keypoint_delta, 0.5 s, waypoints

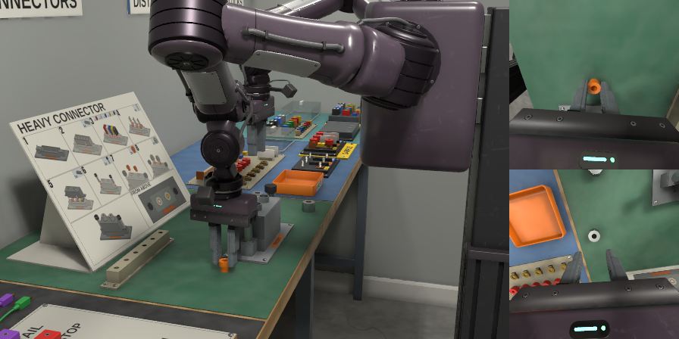R 4 332 1414, 0 100 0, -42 0 -91, 37. L -55 440 1013, 0 100 0, -93 0 38, 20. Base. Camera 464, 0 26 97, 100 0 0

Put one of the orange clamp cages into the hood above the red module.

R500501500 L479436567545501483509496498
